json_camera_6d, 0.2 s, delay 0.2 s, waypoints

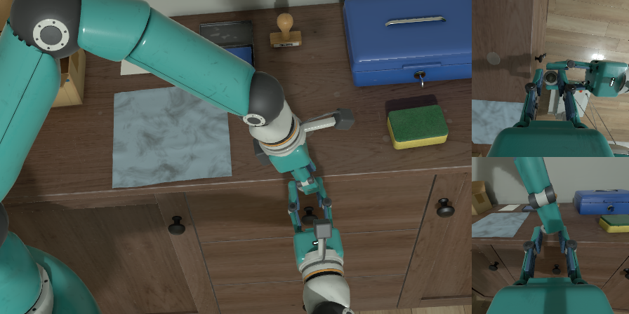R 116 55 1163, -11 -83 55, 99 -14 -1, 30. L 116 31 1138, 37 47 80, 12 83 -54, 26. Camera 1080, -9 -54 -84
{"right": {"position": [0.116, 0.055, 1.163], "rotation": [-0.084, -0.540, -0.838, 0.990, -0.141, -0.009], "gripper": 0.030}, "left": {"position": [0.116, 0.031, 1.138], "rotation": [0.920, -0.296, -0.255, 0.117, 0.832, -0.543], "gripper": 0.026}}

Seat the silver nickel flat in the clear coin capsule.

{"right": {"position": [0.116, 0.054, 1.163], "rotation": [-0.086, -0.538, -0.838, 0.990, -0.142, -0.011], "gripper": 0.021}, "left": {"position": [0.115, -0.002, 1.139], "rotation": [0.925, -0.290, -0.246, 0.116, 0.831, -0.544], "gripper": 0.045}}
